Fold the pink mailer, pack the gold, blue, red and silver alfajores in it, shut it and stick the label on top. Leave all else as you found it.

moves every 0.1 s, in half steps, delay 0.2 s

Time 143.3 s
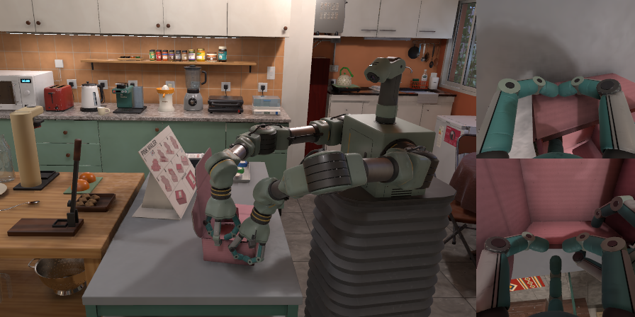C519 R490657515500600500577500436023t500481631i516510631m482510632e523593577 L508672513471596504411474463009t500513630i508499628m486492631e552579456

Rt500496505i509505511 Lt500506501i508492502m496498501
Ri510505511 Lt500503500i502497500
Lt500499500i499501500
Ri511504511
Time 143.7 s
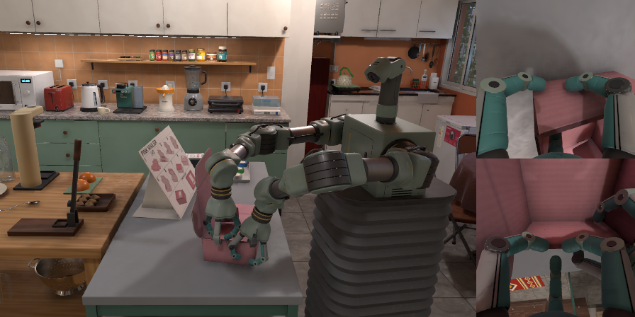C519 R491657515500600500577500436022t500481631i515510631m482510632e523593577 L509671514471595504411474463031t500524633i521487633m481489633e552579457

Ri512505511
Rt500495505
Ri513505511 Lt500499499
Rt500494506
Ri514505511
hold
Ri515505511
hold
Rt500493506i516505511 L498500500
hold
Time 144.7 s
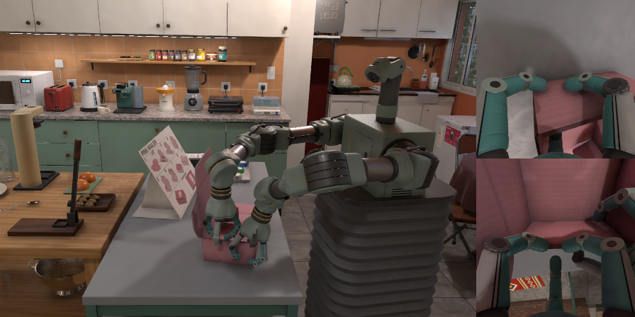C519 R490657515500600500577500436022t500481631i515510631m482510632e523593577 L509671513471596504411474463029t500522633i520489633m480489633e552579457

Ri517505511
hold
Ri518506511
Rt500493506
R501534504i519506511
R501526504t500492506
R501516504
R501508504i520506511
R501500504t500493506i519507511
R503496505
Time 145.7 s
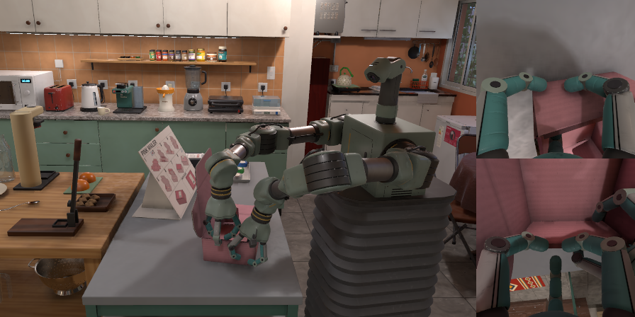C519 R490657515500600500577500436024t500480632i516509632m482510632e523593577 L509672513471596504411474463029t500522632i520489633m480489633e552579457

R505490505t500496503
R507480506t500498501i513508506
R507474506t500501499i509506504
Rt500504496i493499495
